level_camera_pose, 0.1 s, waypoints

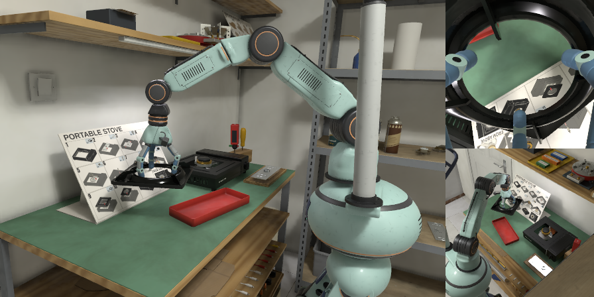R -207 289 943, -5 100 1, -100 -5 6, 100, tips 0 -58 146, 50 29 148, -50 29 148. Base. Camera 443, 1 22 98, 100 -4 0
R448572486495600501400495506100t500500500i500500500m500500500 B500500500

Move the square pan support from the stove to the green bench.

R448572486495600501400495507142t500465491i542526481m457524481 B500517500
